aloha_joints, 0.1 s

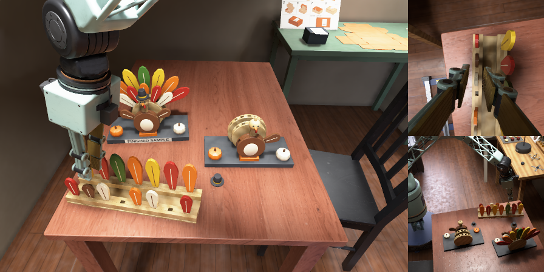R joints 28 43 84 11 42 -19, 888 -402 158, 24 2 -97, -27 -96 -8, 27. Torso joints 6. Base. Camera 608 4 616, 0 -76 -65, -100 -1 2
[0.483, 0.745, 1.465, 0.188, 0.733, -0.331, 0.15, 0.006, 0.000, 0.000, 0.000]

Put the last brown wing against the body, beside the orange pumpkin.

[0.454, 0.785, 1.454, 0.137, 0.657, -0.379, 0.15, 0.006, 0.000, 0.000, 0.000]
